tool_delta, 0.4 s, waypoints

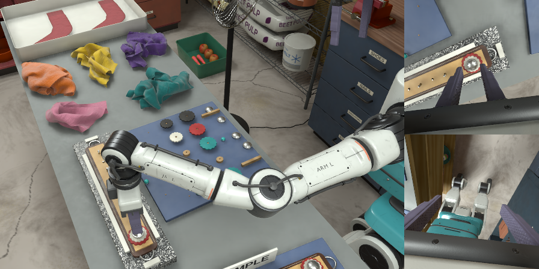R 470 642 1083, 6 95 -31, 83 12 54, 128. L -159 818 517, 0 100 0, 23 0 -97, 37. Base. Camera 923, 0 71 71, 100 0 0

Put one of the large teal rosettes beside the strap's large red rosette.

R501499500 L500499501500500500500 B558500500
